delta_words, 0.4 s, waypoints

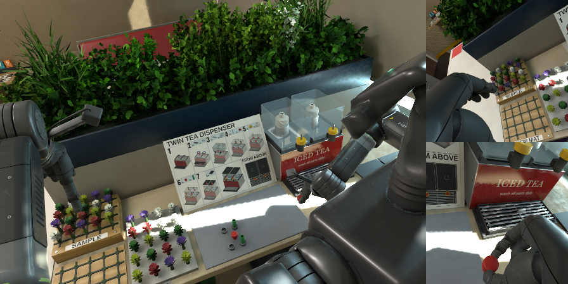R 219 762 710, -28 95 14, 37 -3 93, 8, tips 15 30 124, 16 61 125, 7 45 63, -10 42 56, -22 42 51. L -327 357 411, 0 100 0, 51 0 -86, 96, tips 15 12 123, 21 -106 124, 4 -106 125, -13 -107 122, -28 -104 102. Base. Camera 1670, -7 56 82, 99 13 0

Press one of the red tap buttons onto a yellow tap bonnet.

R right 15 up 129 away 92 cw 23 close 8t503518494i502483494m500500500r500501500l500500500 L left 1 tipaway 0
